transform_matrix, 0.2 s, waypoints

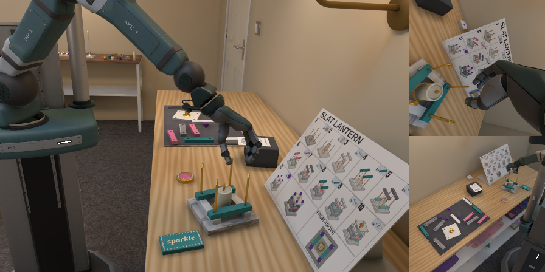R 452 505 181, 43 -5 -90, 12 99 1, 35, tips 15 22 124, 21 72 125, 4 72 125. Base. Camera 1074 124 545, -84 38 -39, 40 92 5
matrix: -0.893 0.124 0.433 0.452 0.115 0.992 -0.046 0.505 -0.436 0.009 -0.900 0.181; gripper: 0.035; thumb: 0.015 0.022 0.124; index: 0.021 0.072 0.125; middle: 0.004 0.072 0.125
base: 0.000 0.000 0.000

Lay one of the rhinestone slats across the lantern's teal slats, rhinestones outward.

matrix: -0.892 0.125 0.435 0.451 0.116 0.992 -0.047 0.505 -0.437 0.009 -0.899 0.181; thumb: 0.015 0.021 0.124
base: -0.047 0.000 -0.019
